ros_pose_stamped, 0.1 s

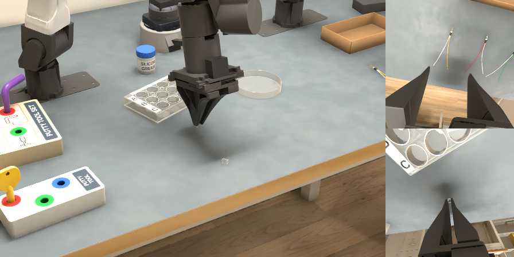R 332 -146 831, 28 -1 -96, 7 100 0, 7. L 398 295 912, -3 -1 -100, 4 100 -1, 75. Camera 1064 -676 1386, -69 49 -54, 57 82 2
right_pose: {position: {x: 0.3318, y: -0.1461, z: 0.8312}, orientation: {x: 0.034, y: 0.990, z: -0.003, w: 0.139}}
right_gripper: {position: 0.0068}
left_pose: {position: {x: 0.3977, y: 0.2947, z: 0.9122}, orientation: {x: -0.019, y: -1.000, z: 0.004, w: 0.014}}
left_gripper: {position: 0.0750}

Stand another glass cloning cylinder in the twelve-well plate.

right_pose: {position: {x: 0.3265, y: -0.1403, z: 0.8324}, orientation: {x: 0.079, y: 0.992, z: -0.006, w: 0.096}}
right_gripper: {position: 0.0000}
left_pose: {position: {x: 0.3977, y: 0.2947, z: 0.9121}, orientation: {x: -0.020, y: -1.000, z: 0.004, w: 0.014}}
